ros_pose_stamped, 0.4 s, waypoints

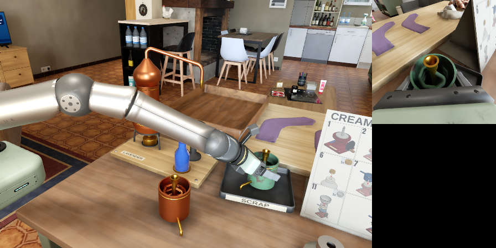R 760 517 43, 57 62 -54, 73 -68 0, 83. Base. Camera 834 -179 499, -42 80 -43, 88 47 3
pose: {position: {x: 0.7599, y: 0.5175, z: 0.0428}, orientation: {x: -0.803, y: -0.352, z: -0.440, w: 0.191}}
gripper: {position: 0.0825}
base: {forward: 0.0000, left: 0.0000, turn_left: 0.000}

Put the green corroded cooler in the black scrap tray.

pose: {position: {x: 0.7594, y: 0.5180, z: 0.0408}, orientation: {x: -0.803, y: -0.352, z: -0.441, w: 0.192}}
gripper: {position: 0.1095}
base: {forward: 0.0000, left: 0.0003, turn_left: 0.000}
